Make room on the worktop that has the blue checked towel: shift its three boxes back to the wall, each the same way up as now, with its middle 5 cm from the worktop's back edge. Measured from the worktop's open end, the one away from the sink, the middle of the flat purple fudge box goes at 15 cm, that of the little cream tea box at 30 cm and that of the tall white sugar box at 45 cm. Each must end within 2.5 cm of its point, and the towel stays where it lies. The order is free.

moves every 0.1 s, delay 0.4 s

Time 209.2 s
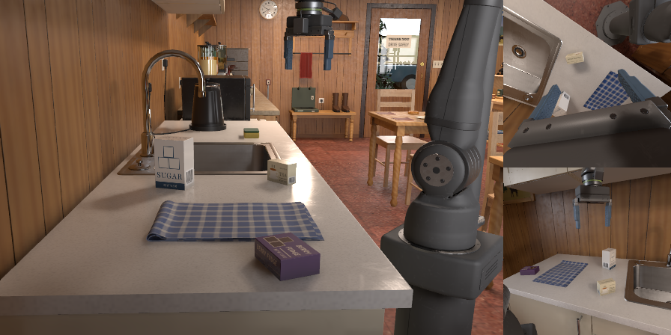C513 R535504554500600500574500433110

hold
R498508502
R496521504499501501500
R493535507497502503500
R491543508495502505500
R489548509494502505500
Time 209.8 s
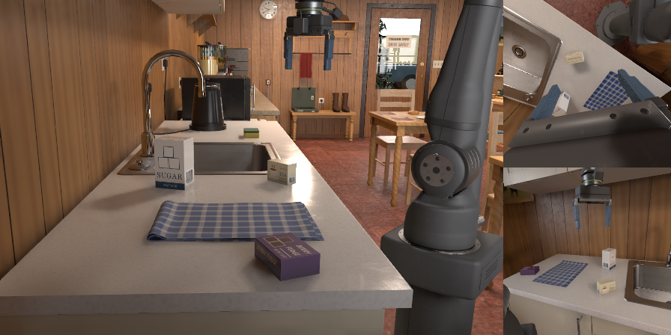C513 R535504554500600500574500433110

R489550510494503505500
R489550510495503506500
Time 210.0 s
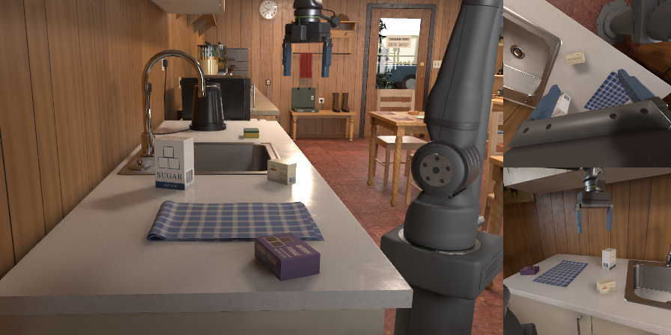C513 R534510555499600499574500432110

R490548510495503506500
R490548510495503506500
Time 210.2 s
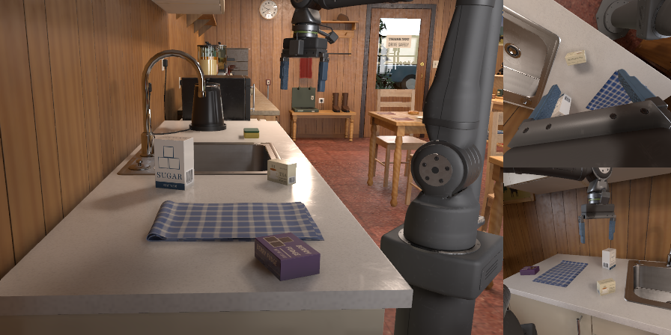C513 R532520557495600495573500431110

R490547510495503506500
R492540508497502504500
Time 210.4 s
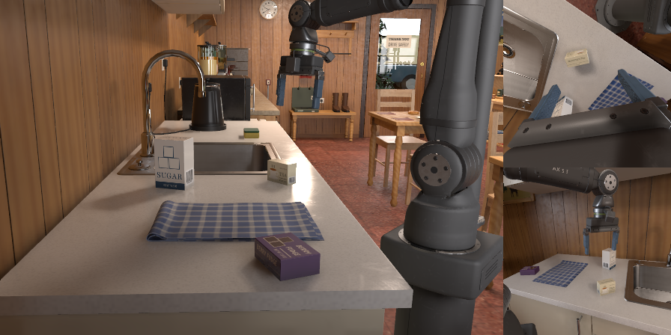C513 R529531559491599490571499430110

R494529506498501502500
R496518503
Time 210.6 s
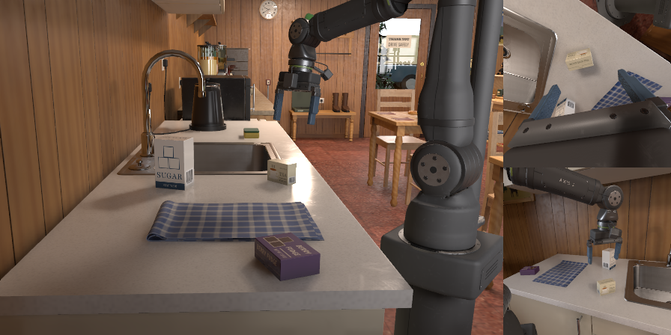C513 R527541561487598487570500428110

hold
hold
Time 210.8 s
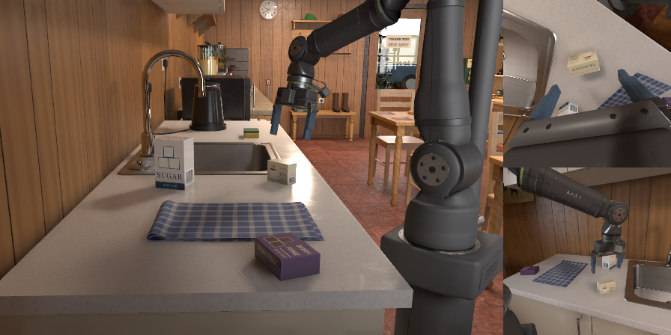C513 R525551563482597483568500427110

hold
R499502500
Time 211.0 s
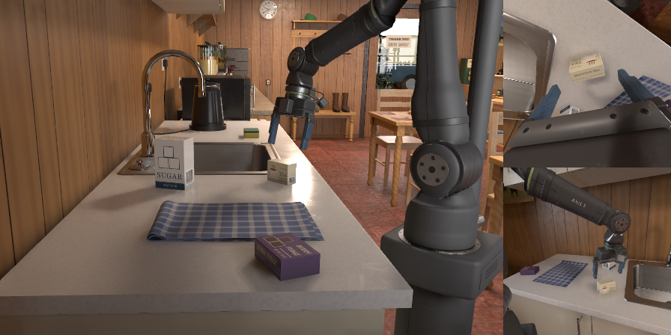C513 R524557565481597482568499427110

R497513498
R495526495
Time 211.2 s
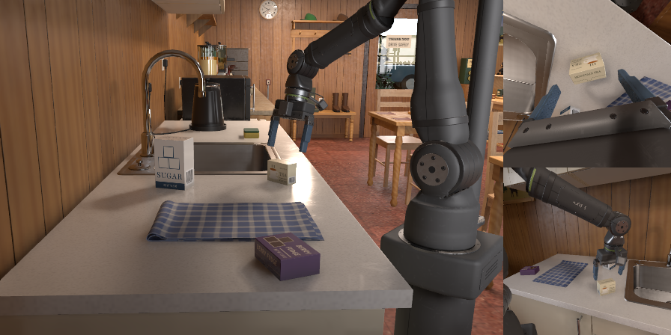C513 R524558565481597482568500427110

R494533493500499500500
R493534493500499500480
R494528495
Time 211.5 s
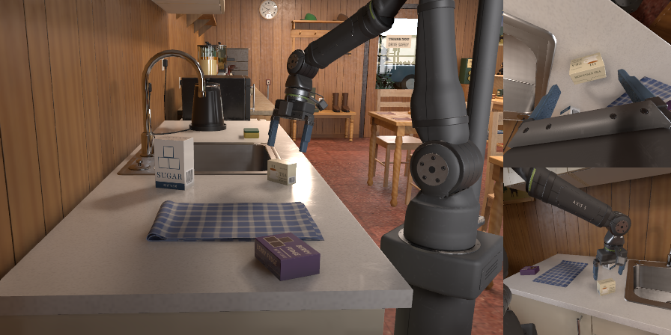C513 R524558565481597482568500427110

R496520496
R498511497
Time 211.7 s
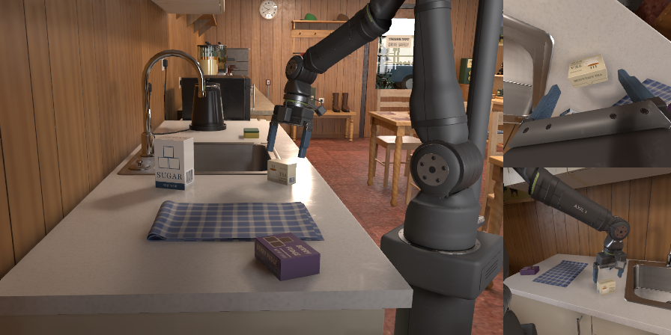C513 R523563564481597482568500426110

hold
hold
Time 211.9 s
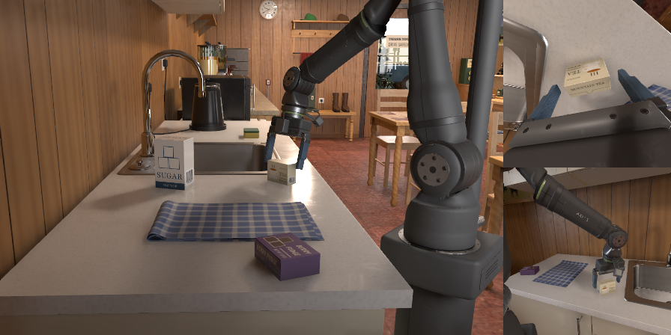C513 R521571562482597482569499427110

R500500500500500500485
hold
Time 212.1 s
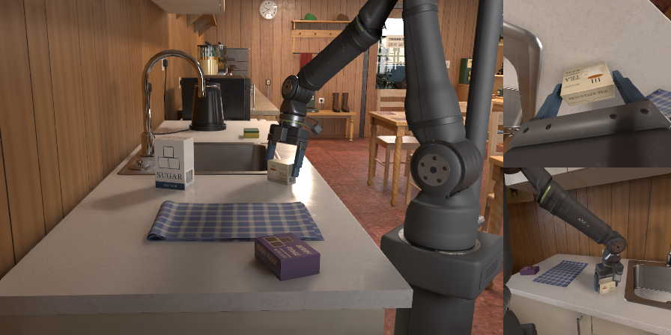C513 R520576561482597482568499427090

R500498500
R500489500
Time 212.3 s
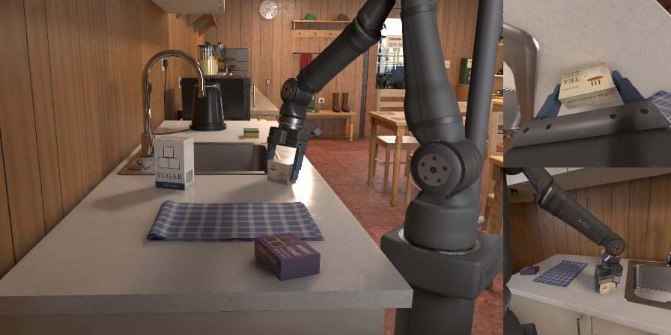C513 R520576561481597482568500427090

R499480499500500500496
R496476498
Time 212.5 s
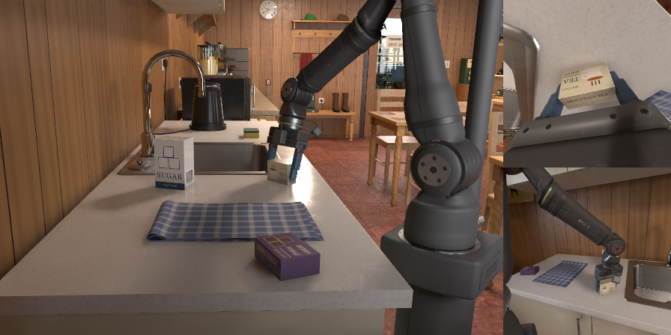C513 R520576561481597482568500427078

R494477496
R492480493
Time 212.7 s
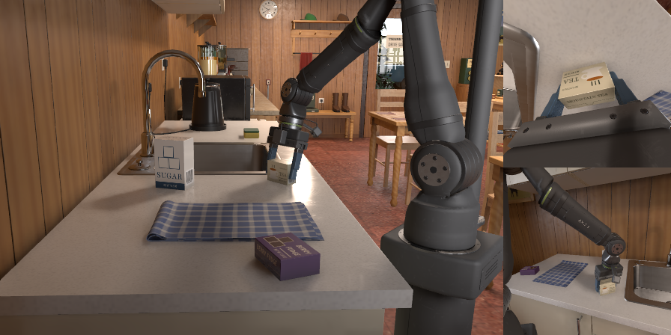C513 R520576561481597482568500427078

R491484492
R494491495
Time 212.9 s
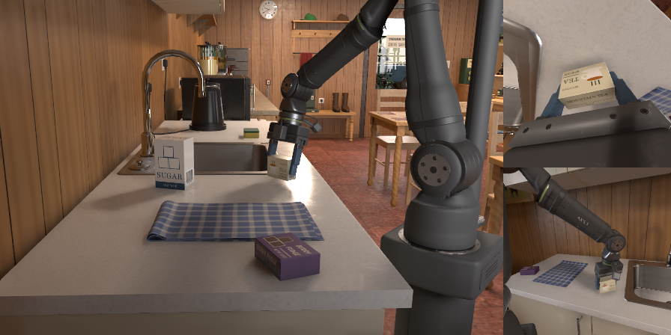C513 R520572561481597482568500427078

hold
hold
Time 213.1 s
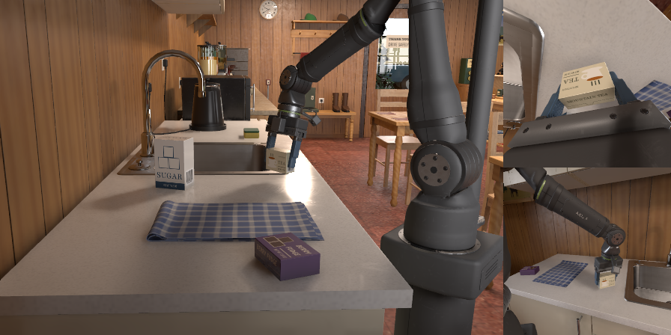C513 R518567560481597482568500427077

hold
R489500491500501500500
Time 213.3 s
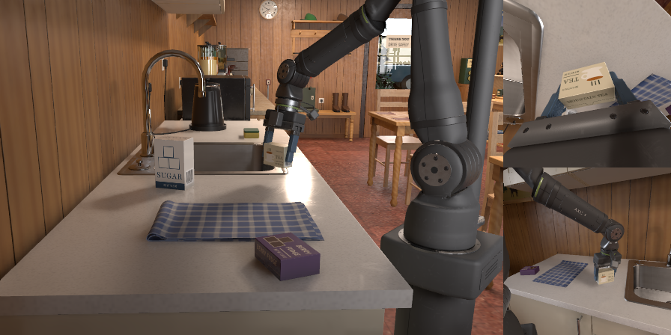C513 R516563558482597482568500427077

R477500481500502500500
R466500472500505500500
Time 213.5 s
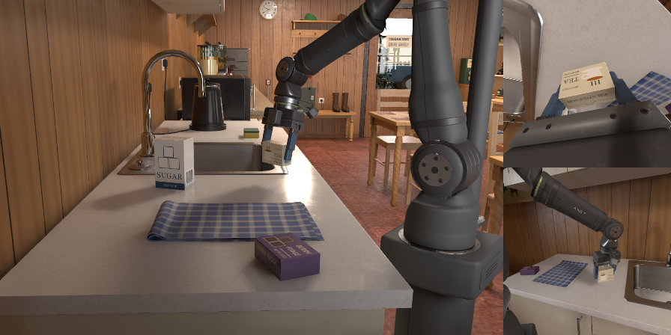C513 R516563558481597482568500427077

R460499467500509501500
R457499464500510501500
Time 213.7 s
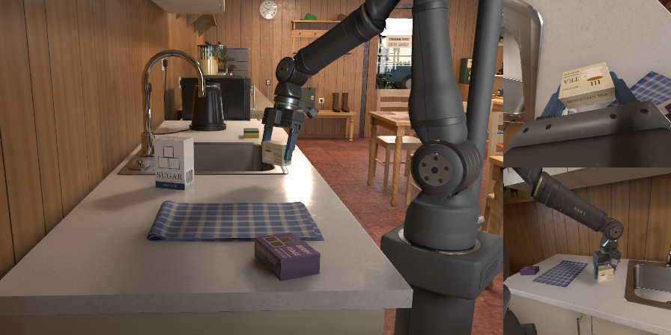C513 R516563557481597482568500427077

R456500465500511501500
R456500465500511500500
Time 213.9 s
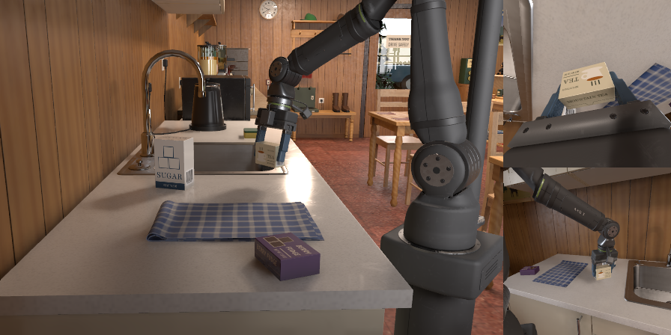C513 R510563552481597483567499425077

R456500463500511500500
R457500465500511501500
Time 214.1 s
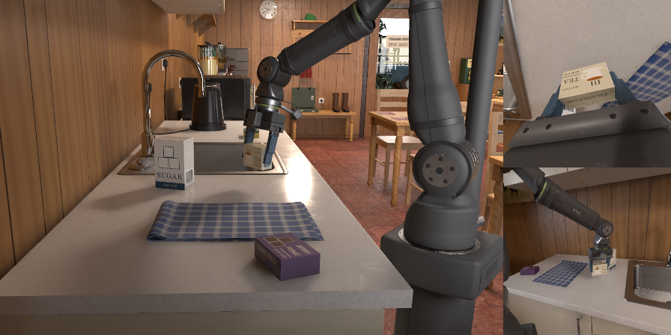C513 R500563545480597484561500421077

R456500465499511501500
R456500464499511501500
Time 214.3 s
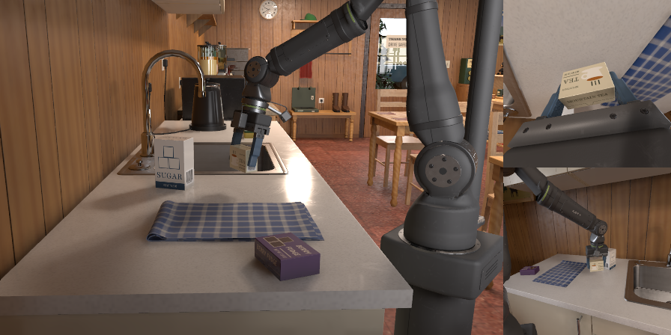C513 R491563537479597486554500416077

R457499465500511500500
R456499465500511500500
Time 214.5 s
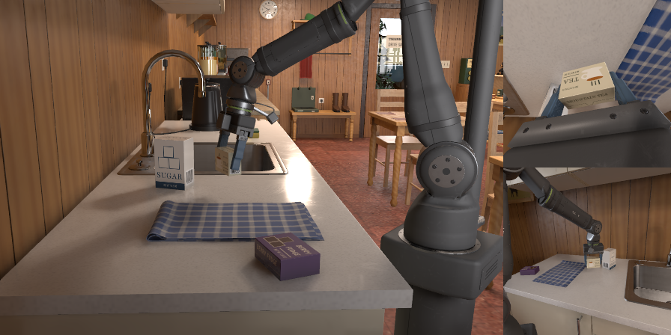C513 R482563529478597488547500412077

R457500465500511501500
R457500465500511501500
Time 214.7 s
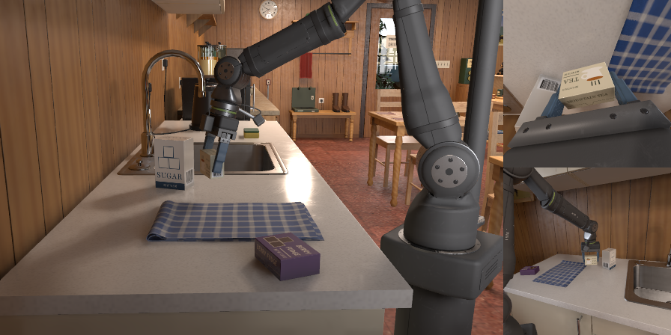C513 R472563522477597490540500408077

R456500464500511501500
R456501465499511500500
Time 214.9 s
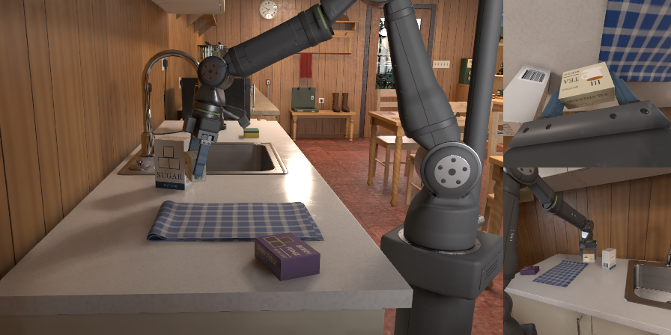C513 R463563514476597492532500405077

R457501465499511500500
R458504466500508501500
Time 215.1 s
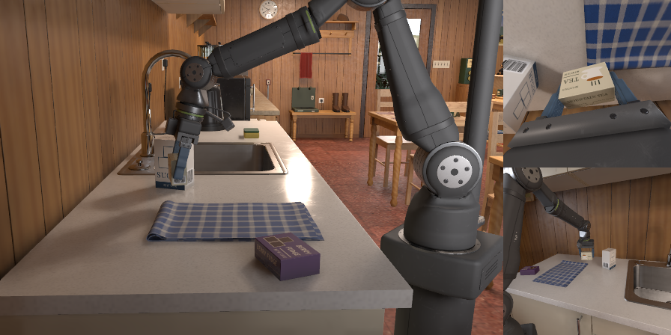C513 R454563506475597494524500403077

R457506464500504501500
R459512467500502500500
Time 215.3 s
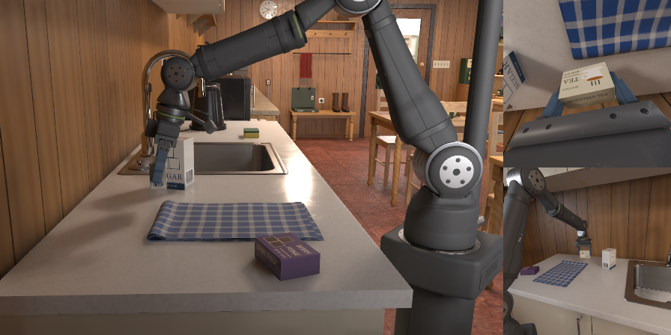C513 R444563499475597496516500401077

R462517470
R471521477500500501500
